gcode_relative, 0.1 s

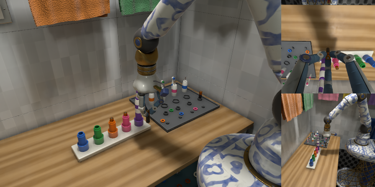R 445 117 144, -1 -1 -100, 51 86 -1, 9, tips 0 -13 146, 11 6 146, -11 6 146. Base. Camera -53 477 567, 72 -48 -50, -56 -83 -2

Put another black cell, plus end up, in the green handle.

G91 G1 X-2.7 Y22.8 Z3.0 A0.1 B-0.2 C0.2 S0.0
